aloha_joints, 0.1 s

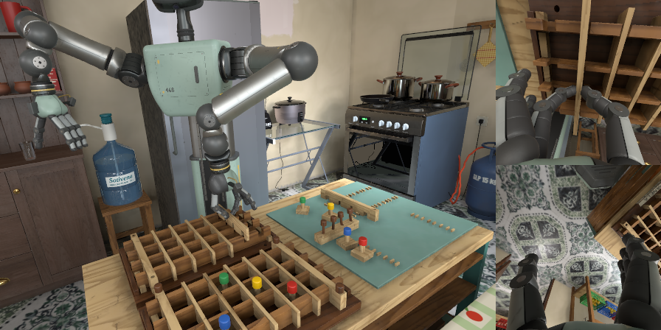R joints 134 45 -128 114 -74 25 63, 484 -269 349, 0 0 -100, 0 100 0, 126, tips 0 -75 145, 23 74 147, 0 74 147, -23 74 147. L joints 92 42 -120 116 -69 -8 -64, 404 230 103, -8 7 -99, 69 -72 -11, 2, tips 0 11 145, 23 -78 145, 0 -8 147, -23 -78 145. Torso joints 830. Base. Camera 1210 511 542, -92 -24 -32, -23 97 -6
[1.609, 0.730, -2.088, 2.030, -1.203, -0.135, -1.111, 0.01, 0.000, 0.011, 0.145, 0.023, -0.078, 0.145, 0.000, -0.008, 0.147, -0.023, -0.078, 0.145, 2.332, 0.791, -2.230, 1.997, -1.290, 0.430, 1.094, 1.00, 0.000, -0.075, 0.145, 0.023, 0.074, 0.147, 0.000, 0.074, 0.147, -0.023, 0.074, 0.147, 0.830, 0.000, 0.000, 0.000]

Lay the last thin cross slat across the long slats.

[1.596, 0.725, -2.091, 2.019, -1.195, -0.144, -1.117, 0.00, 0.000, -0.004, 0.137, 0.023, -0.078, 0.145, 0.000, 0.017, 0.133, -0.023, -0.078, 0.145, 2.332, 0.791, -2.230, 1.997, -1.290, 0.430, 1.094, 1.00, 0.000, -0.075, 0.145, 0.023, 0.074, 0.147, 0.000, 0.074, 0.147, -0.023, 0.074, 0.147, 0.830, 0.000, 0.000, 0.000]
